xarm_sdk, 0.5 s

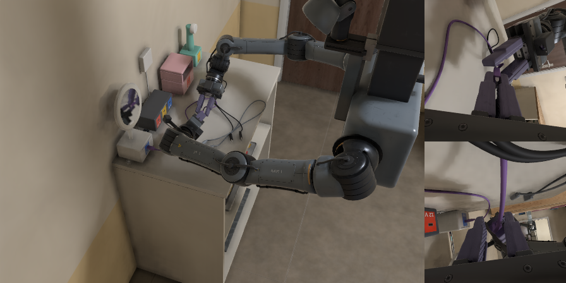R 618 -159 63, 3 88 -48, -100 4 0, 28. L 614 -127 65, -4 -96 -26, -53 -20 82, 8. Base. Camera 103 1122 1345, 24 -65 -73, -94 -34 -1
right.set_servo_cartesian([618.4, -159.2, 63.0, -179.8, 61.1, -92.0])
right.set_gripper_position(254)
left.set_servo_cartesian([614.3, -127.2, 65.0, 107.5, -30.4, -11.5])
left.set_gripper_position(74)
base.move(0.0, 0.0, 0.0)

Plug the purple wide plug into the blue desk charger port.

right.set_servo_cartesian([619.3, -159.5, 60.9, -179.6, 61.6, -91.8])
left.set_servo_cartesian([614.3, -126.5, 65.5, 105.0, -0.1, -2.4])
left.set_gripper_position(2)
base.move(-0.1, 0.0, 0.0)
